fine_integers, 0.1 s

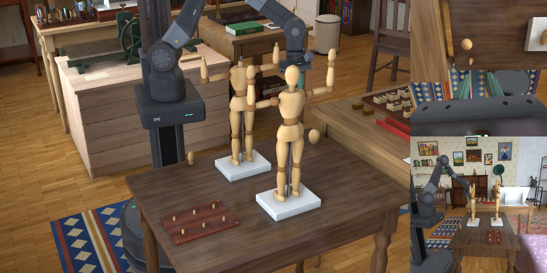R 340 434 941, 8 1 -100, 26 -97 1, 35. Base. Camera 1894 -256 1638, -87 19 -46, 24 97 -5
34032,43356,94117,-31077,-4110,-1208,3452,0,0,0

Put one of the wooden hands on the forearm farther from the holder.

33671,45341,88564,-31123,-3698,-519,3452,1,-18,-1
